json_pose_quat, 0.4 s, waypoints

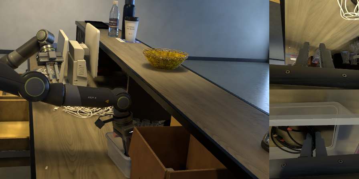R 768 -219 21, 23 0 -97, -19 98 -5, 5. L 534 249 173, 17 -62 -77, 97 26 0, 20. Camera 407 -1380 600, 29 92 -27, 96 -27 9
{"right": {"position": [0.768, -0.219, 0.021], "rotation": [0.115, -0.096, 0.989, -0.012], "gripper": 0.005}, "left": {"position": [0.534, 0.249, 0.173], "rotation": [0.272, 0.573, 0.745, -0.208], "gripper": 0.020}}

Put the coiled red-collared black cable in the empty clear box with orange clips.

{"right": {"position": [0.768, -0.219, 0.018], "rotation": [0.116, -0.097, 0.989, -0.012], "gripper": 0.006}, "left": {"position": [0.534, 0.249, 0.174]}}
